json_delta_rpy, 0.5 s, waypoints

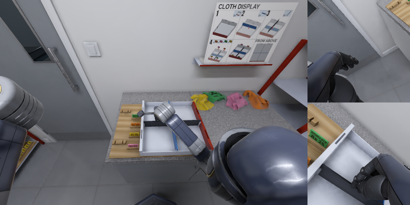R 471 -242 88, 0 -1 -100, 92 -39 1, 0, tips 13 59 117, 22 45 123, 3 44 122, -13 51 121, -28 53 109. L 357 383 263, -1 0 -100, -94 34 0, 96, tips 15 12 123, 21 -106 124, 4 -106 125, -13 -107 122, -28 -104 102. Base. Head -26 44. Camera 107 -37 645, 64 -32 -70, -44 -90 0

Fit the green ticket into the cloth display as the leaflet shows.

{"right": {"position": {"x": 48.1, "y": 34.9, "z": 31.7}, "rotation": {"roll": -0.3, "pitch": -0.5, "yaw": 0.7}, "grip": 0.14, "thumb": {"thumb_x": 2.2, "thumb_y": -27.7, "thumb_z": 7.4}, "index": {"index_x": 0.5, "index_y": 15.9, "index_z": 3.2}, "middle": {"middle_x": 0.1, "middle_y": 14.4, "middle_z": 3.7}, "ring": {"ring_x": -0.2, "ring_y": 11.6, "ring_z": 0.2}, "little": {"little_x": -0.1, "little_y": 10.3, "little_z": 0.2}}, "left": {"position": {"x": -0.2, "y": -0.4, "z": 0.2}, "rotation": {"roll": 0.2, "pitch": -0.4, "yaw": 0.3}}, "base": {"forward": -0.1, "left": 0.2, "turn_left": 0.0}}
